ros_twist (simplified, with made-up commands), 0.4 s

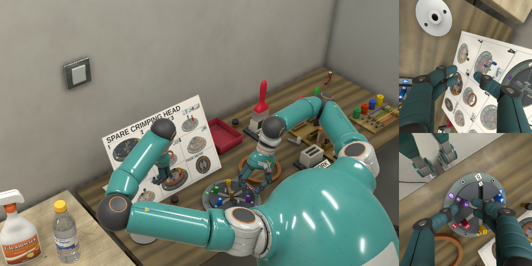R 324 -28 880, -2 30 -95, 44 86 26, 25, tips 0 -22 146, 12 18 146, -12 22 147. L 504 242 960, 32 0 -95, 91 30 30, 29, tips 0 24 145, 12 -23 147, -12 -23 146. Base. Camera -616 921 2172, 62 -48 -63, -60 -80 2

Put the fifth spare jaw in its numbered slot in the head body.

right_twist: {linear: {x: 0.038, y: -0.107, z: 0.066}, angular: {x: -0.15, y: 0.06, z: -0.96}}
right_gripper: {position: 0.027}
right_thumb: {thumb_x: 0.000, thumb_y: 0.000, thumb_z: 0.000}
right_index: {index_x: 0.000, index_y: 0.003, index_z: 0.001}
right_middle: {middle_x: 0.000, middle_y: 0.000, middle_z: 0.000}
left_twist: {linear: {x: 0.000, y: -0.007, z: -0.003}, angular: {x: 0.00, y: 0.00, z: -0.01}}
left_gripper: {position: 0.029}
left_thumb: {thumb_x: 0.000, thumb_y: 0.000, thumb_z: 0.000}
left_index: {index_x: 0.000, index_y: 0.000, index_z: 0.000}
left_middle: {middle_x: 0.000, middle_y: 0.000, middle_z: 0.000}
cmd_vel: {linear: {x: 0.000, y: 0.000}, angular: {z: 0.000}}
